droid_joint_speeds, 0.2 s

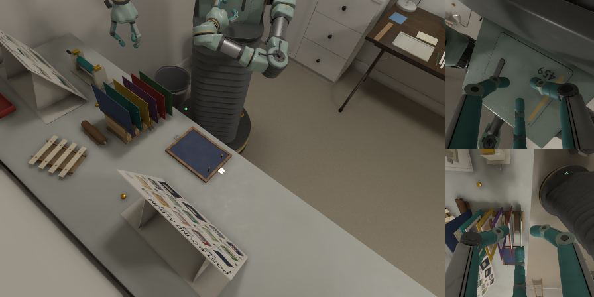R joints -3 109 15 128 -98 95 80, 334 -384 270, 10 8 -99, -38 93 4, 40, tips 0 -28 147, 24 14 147, -24 14 147. L joints 75 -3 -79 103 -57 123 29, 146 -22 343, -93 35 -6, -14 -52 -84, 40, tips 0 28 147, 24 -14 147, -24 -14 147. Torso joints 362. Base. Camera 1272 -93 968, -56 9 -82, -2 99 12

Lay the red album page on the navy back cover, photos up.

[0.19, -0.12, -0.13, -0.04, -0.07, 0.08, -0.22, 0.72, 0.000, 0.000, 0.000, 0.000, 0.000, 0.000, 0.000, 0.000, 0.000, -0.18, 0.05, -0.10, -0.07, 0.53, -0.21, 0.41, 0.72, 0.000, 0.000, 0.000, 0.000, 0.000, 0.000, 0.000, 0.000, 0.000, -0.002, 0.000, 0.000, 0.00]
